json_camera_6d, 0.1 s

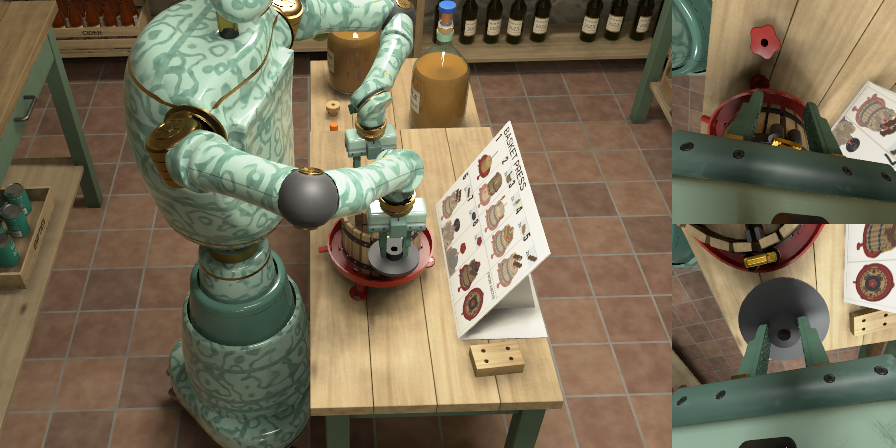R 117 52 1585, 1 72 70, 100 -4 3, 33. L 80 -119 1849, 2 72 70, 98 -14 12, 48. Base. Camera 1366, -1 -71 -70
{"right": {"position": [0.117, 0.052, 1.585], "rotation": [-0.051, -0.696, 0.716, 0.999, -0.045, 0.027], "gripper": 0.033}, "left": {"position": [0.080, -0.119, 1.849], "rotation": [-0.178, -0.685, 0.706, 0.984, -0.136, 0.116], "gripper": 0.048}, "base": [0.000, 0.000, 0.000]}

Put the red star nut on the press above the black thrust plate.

{"right": {"position": [0.110, -0.001, 1.580], "rotation": [-0.042, -0.697, 0.716, 0.999, -0.038, 0.022], "gripper": 0.023}, "left": {"position": [0.060, -0.099, 1.895], "rotation": [-0.212, -0.683, 0.699, 0.977, -0.165, 0.136], "gripper": 0.059}, "base": [0.000, 0.000, 0.000]}
